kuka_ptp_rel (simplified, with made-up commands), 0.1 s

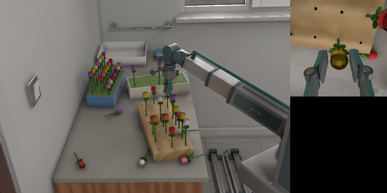R joints -17 105 108 129 4 -102 117, 700 211 149, 2 8 -100, 99 -17 0, 34. Torso joints 687. Base. Camera -567 1048 983, 76 -42 -49, -50 -87 -3

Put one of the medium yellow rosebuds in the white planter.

GRIP(22.9)
